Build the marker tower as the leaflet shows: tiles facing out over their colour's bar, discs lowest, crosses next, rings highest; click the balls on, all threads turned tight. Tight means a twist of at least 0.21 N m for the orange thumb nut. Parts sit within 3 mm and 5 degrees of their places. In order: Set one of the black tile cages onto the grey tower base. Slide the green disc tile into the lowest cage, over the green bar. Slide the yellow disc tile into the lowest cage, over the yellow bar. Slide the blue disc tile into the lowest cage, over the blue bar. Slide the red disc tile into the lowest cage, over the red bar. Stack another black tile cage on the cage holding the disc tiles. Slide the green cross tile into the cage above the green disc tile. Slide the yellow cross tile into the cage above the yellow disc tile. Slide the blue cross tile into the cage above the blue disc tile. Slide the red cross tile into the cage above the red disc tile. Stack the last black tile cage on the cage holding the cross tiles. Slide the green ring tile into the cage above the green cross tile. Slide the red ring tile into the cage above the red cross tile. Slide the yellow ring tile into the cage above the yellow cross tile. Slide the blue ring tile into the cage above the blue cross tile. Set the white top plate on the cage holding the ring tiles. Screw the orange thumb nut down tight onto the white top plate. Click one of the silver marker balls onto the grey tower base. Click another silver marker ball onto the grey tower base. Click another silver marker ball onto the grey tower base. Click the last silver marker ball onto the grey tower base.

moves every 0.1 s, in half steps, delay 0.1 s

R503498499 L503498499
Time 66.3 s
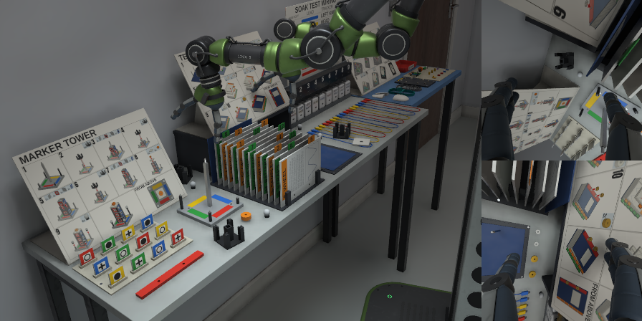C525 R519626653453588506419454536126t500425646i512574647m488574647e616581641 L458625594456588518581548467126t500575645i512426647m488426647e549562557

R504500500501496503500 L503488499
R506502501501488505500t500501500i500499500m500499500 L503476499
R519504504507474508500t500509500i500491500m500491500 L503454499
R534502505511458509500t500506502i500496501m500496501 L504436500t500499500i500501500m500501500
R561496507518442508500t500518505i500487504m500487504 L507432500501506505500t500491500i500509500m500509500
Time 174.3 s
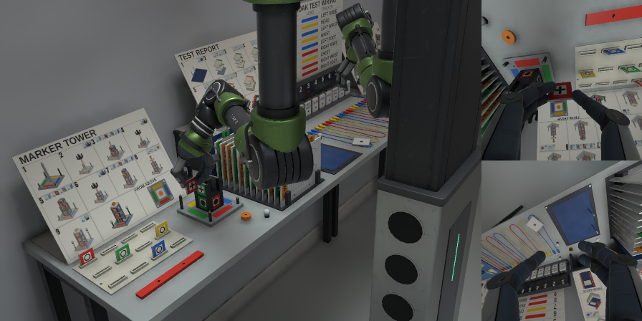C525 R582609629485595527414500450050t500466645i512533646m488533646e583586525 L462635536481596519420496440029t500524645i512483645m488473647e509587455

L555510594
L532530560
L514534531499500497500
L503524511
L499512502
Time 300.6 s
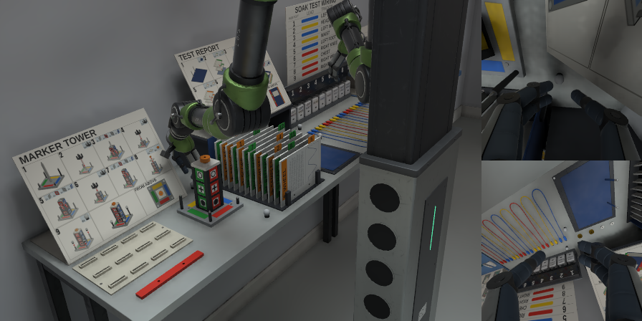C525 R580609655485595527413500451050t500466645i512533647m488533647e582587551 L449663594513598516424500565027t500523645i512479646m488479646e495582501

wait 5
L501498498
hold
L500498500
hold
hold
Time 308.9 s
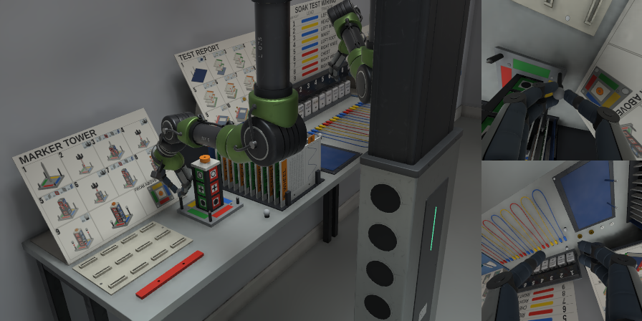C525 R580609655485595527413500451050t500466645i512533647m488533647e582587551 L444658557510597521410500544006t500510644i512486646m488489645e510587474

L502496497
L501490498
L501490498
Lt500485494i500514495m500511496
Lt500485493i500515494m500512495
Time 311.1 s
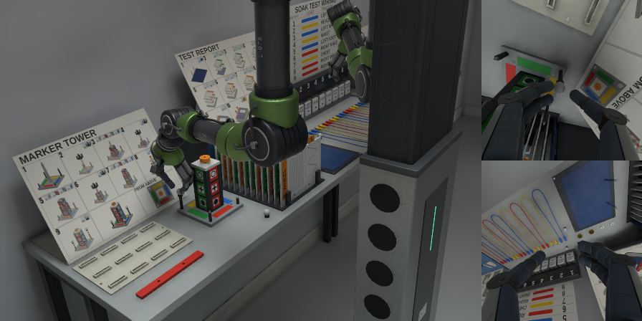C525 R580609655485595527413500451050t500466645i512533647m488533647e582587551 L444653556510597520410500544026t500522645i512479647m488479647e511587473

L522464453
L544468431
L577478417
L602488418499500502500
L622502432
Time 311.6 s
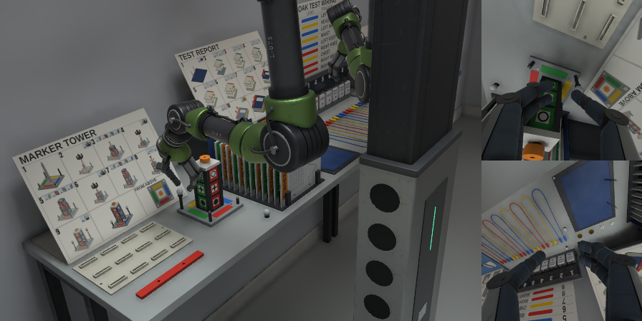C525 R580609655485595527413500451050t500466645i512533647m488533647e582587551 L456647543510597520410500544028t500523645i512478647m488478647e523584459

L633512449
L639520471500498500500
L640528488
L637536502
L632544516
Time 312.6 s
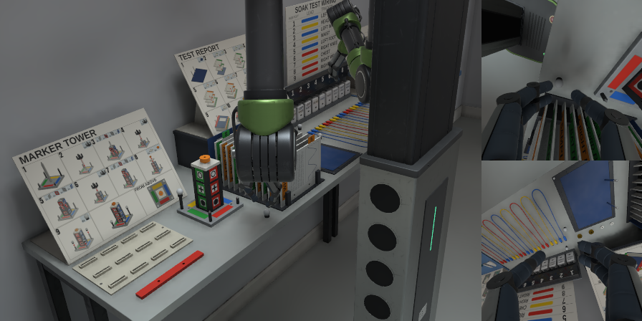C525 R580609655485595527413500451050t500466645i512533647m488533647e582587551 L505662543509598519410500543028t500523645i512478647m488478647e505581443

hold
hold
hold
hold
hold
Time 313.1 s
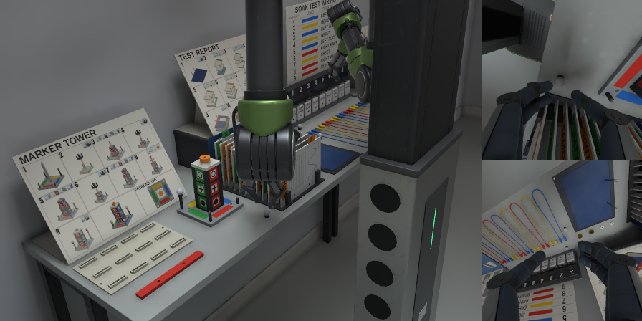C525 R580609655485595527413500451050t500466645i512533647m488533647e582587551 L505663544509598519410500543028t500523645i512478647m488478647e505582445

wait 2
L503508499
L503518499
L503532499
L501538498
L501534498
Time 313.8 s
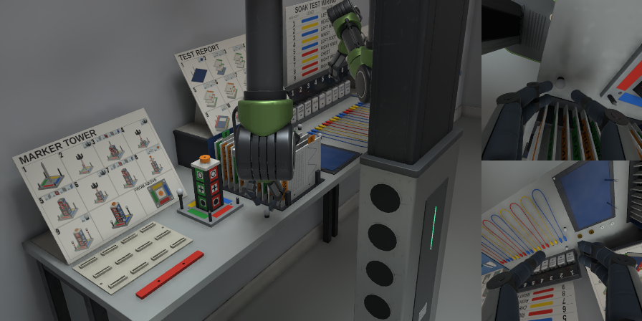C525 R580609655485595527413500451050t500466645i512533647m488533647e582587551 L506667544509598519410500543028t500523645i512478647m488478647e505582446

L501526498
hold
Lt500497500i500504500m500504500
Lt500496500i500505500m500505500
Lt500496500i500505500m500505500
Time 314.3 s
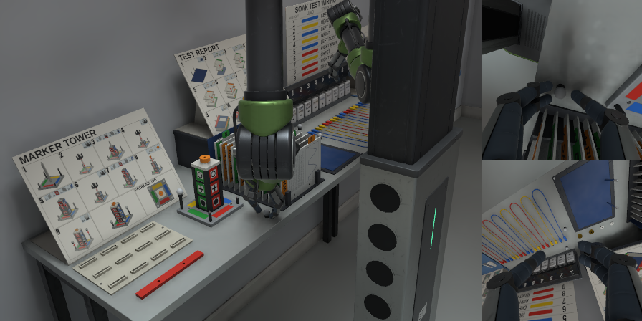C525 R580609655485595527413500451050t500466645i512533647m488533647e582587551 L506671544509598519410500543025t500522645i512480647m488480647e505583447

Lt500496500i500505500m500505500
Lt500496500i500505500m500505500
Lt500496500i500505500m500505500
Lt500496500i500505500m500505500
Lt500496500i500505500m500505500
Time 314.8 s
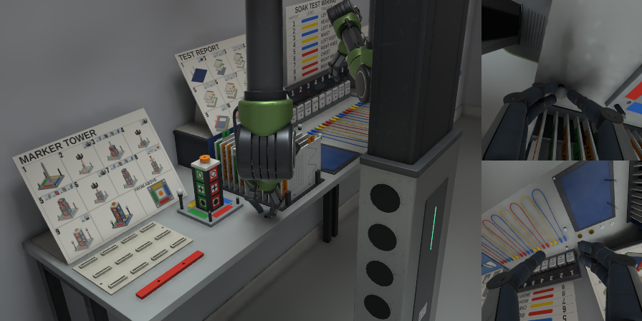C525 R580609655485595527413500451050t500466645i512533647m488533647e582587551 L506671544509598519410500543012t500516645i512486647m488487647e505583447

Lt500501500i500501500m500503500
Lt500492497i500507497m500506497
Lt500483492i500513494m500512494
Lt500477488i500517492m500517492
L500498500
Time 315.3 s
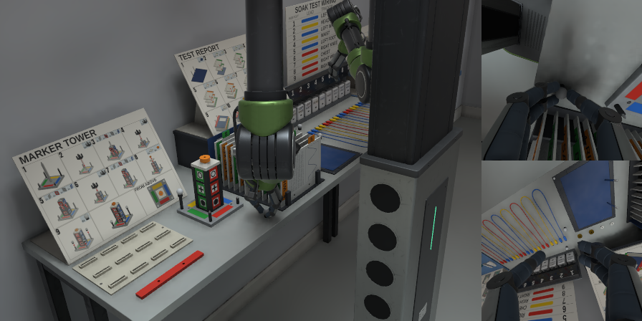C525 R580609655485595527413500451050t500466645i512533647m488533647e582587551 L506671544509598519410500543007t500514645i512489646m488490646e505583447

L500488500t500480490i500518492
L500474500
L496456500500492500500
L488444505500480500500
L468440519500460500500
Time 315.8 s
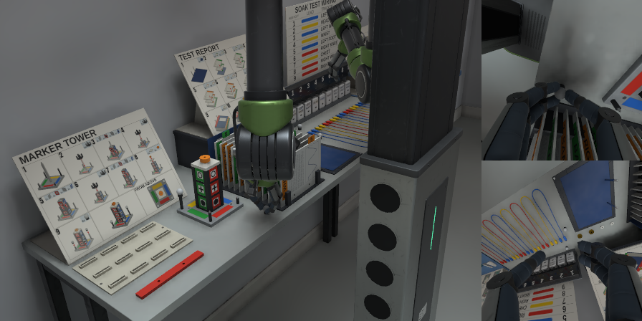C525 R580609655485595527413500451050t500466645i512533647m488533647e582587551 L505666544508598519409500541006t500512644i512489646m488490646e505582446

L450444536500444500500
L430456550500428500500
L422470559500422500500
L429490556500426500500
L444502546499438502500
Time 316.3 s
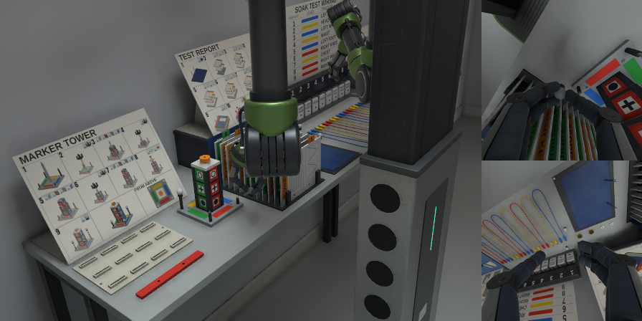C525 R580609655485595527413500451050t500466645i512533647m488533647e582587551 L492656554500598521400501495006t500512644i512489646m488490646e509586460

L464512530499454502500
L481514517499470502500
L493512505499484502500
hold
hold
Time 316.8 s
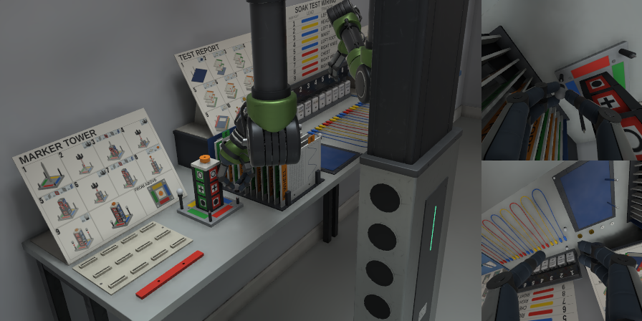C525 R580609655485595527413500451050t500466645i512533647m488533647e582587551 L485659559493598520406500467006t500512644i512489646m488490646e509587470

hold
hold
hold
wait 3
L502508497503500499500
L502516497505502499500
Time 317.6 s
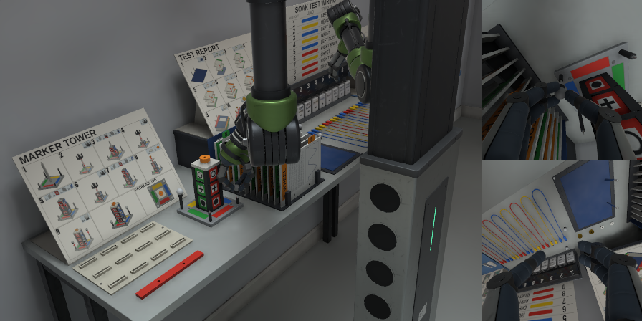C525 R580609655485595527413500451050t500466645i512533647m488533647e582587551 L485659559493598520406500467006t500512644i512489646m488490646e509587469

L502522497
L500520496
L501518498
L501514498t500481491i500519491
L500514500
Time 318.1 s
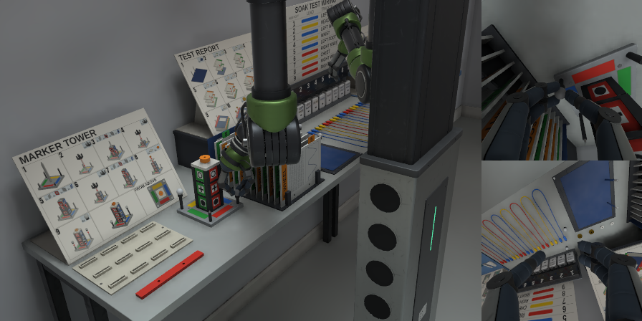C525 R580609655485595527413500451050t500466645i512533647m488533647e582587551 L486664559494597522405501468006t500512644i512489646m488490646e509587469

L500512500
L501516498
L501518498
hold
Lt500480490i500517493m500516493
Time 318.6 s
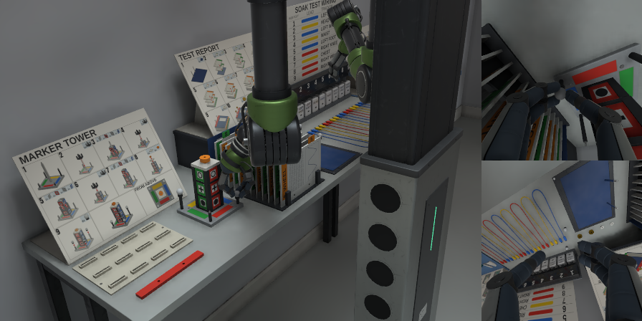C525 R580609655485595527413500451050t500466645i512533647m488533647e582586551 L486664559493597522405501468006t500513644i512489646m488491645e509587470

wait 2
L501510498
L501502498
L501496498
L501490498
L501490498
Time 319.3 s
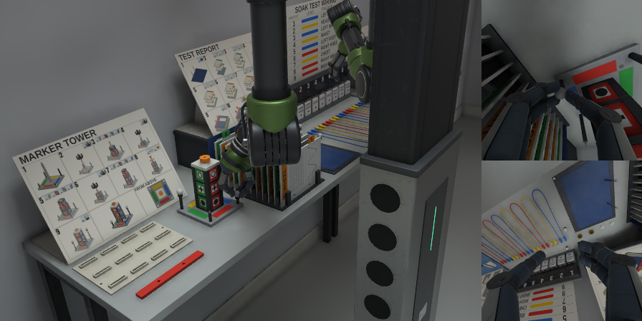C525 R580609655485595527413500451050t500466645i512533647m488533647e582587551 L486664559494597522405501468006t500513644i512489646m488491646e509587469

hold
hold
Lt500485494i500514494m500512495
L501492498t500495498i500505498m500504498
Lt500501500i500499500m500499500
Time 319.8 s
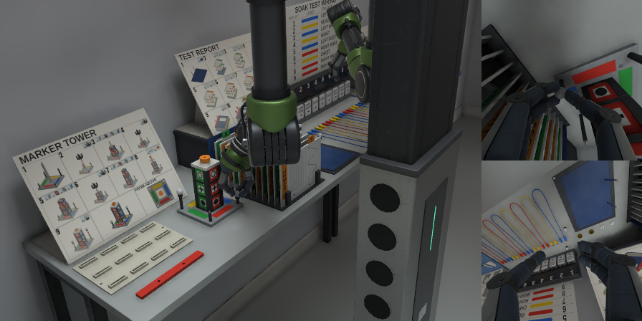C525 R580609655485595527413500451050t500466645i512533647m488533647e582587551 L486663559494597522405501468006t500513644i512489647m488491646e509587469

Lt500502500i500498500m500498500
Lt500503500i500497500m500497500
Lt500504500i500497499m500495500
Lt500506501i500493499m500492500
Lt500504501i500494499m500493500
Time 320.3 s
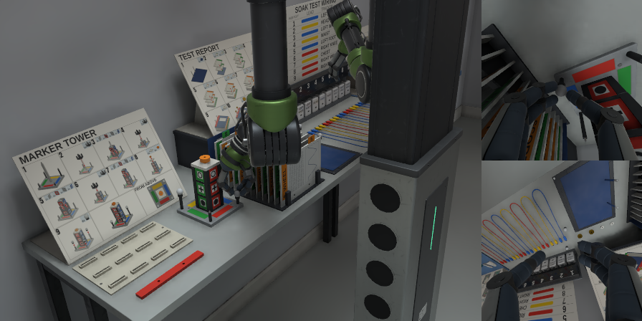C525 R580609655485595527413500451050t500466645i512533647m488533647e582587551 L486662559494597522405501468016t500517644i512484647m488486646e509587469

Lt500503501i500496500
Lm500497500
R501498498t500504500i500496500m500496500 L502498497
R499502506501496503500t500511500i500489500m500489500 L501486498t500501500
R494508519501492503500t500503500i500497500m500497500 L500468496500498500500t500505500i500496500m500495500
R480526544501486503500t500502500i500497500m500498500 L494444490500494500500t500514500i500487500m500487500
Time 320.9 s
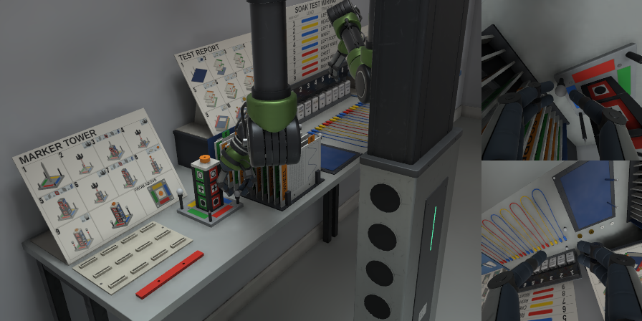C525 R580609656484595527414500449038t500472645i512527647m488528647e582587552 L486661559494597522405501468023t500520645i512480646m488480646e509587468

R467548566502484504500t500501500i500499500m500499500 L486422476499486497500
R454570584502482504500t500505499i500495499m500496499 L468408452499480497500
R447582596502482504500t500503500i500496500m500497500 L451404428499474497500m500496500
R445588600502482504500t500501500i500499500m500499500 L436408410498472499500
R445592600504482505500t500504499i500497499m500497499 L429412402498470499500
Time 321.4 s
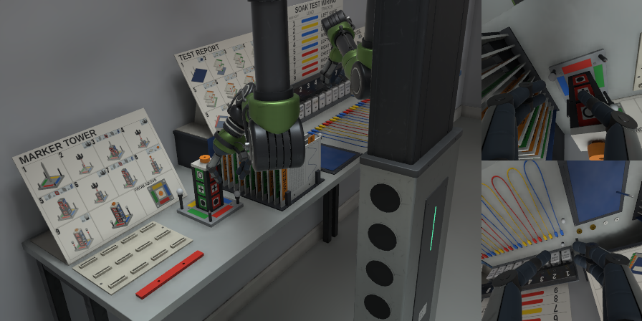C525 R571623673479594525421498439032t500475645i512524647m488525646e580586566 L479643550493598521410503456049t500534645i512467647m488468646e512586460

R444596597504484505500t500501500i500499500m500499500 L423420396498470499500
R445598595504484505500t500503499i500497499m500497499 L421424393497470501500
R443600592505484503500t500500501i500500501m500498501 L419430392497470501500
R441602586505486503500t500501500i500499500m500499500 L418432391497472501500
R441602570506486501500t500500501i500500501m500499501 L416436390496472502500
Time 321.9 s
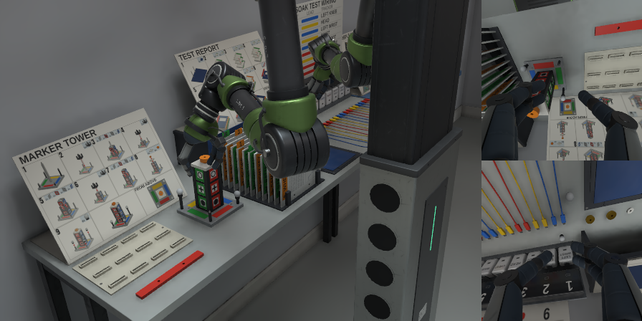C525 R558645695473593523430497429028t500477645i512522646m488522646e576582587 L462626528490598518422504437050t500534645i512467647m488468646e522583453

R444596553507488500500 L415440387496470502500
R455574530 L413444386496470502500
R468550512505494499500 L413448383496470502500
R484526500 L415452380495472504500
L417456376497470505500
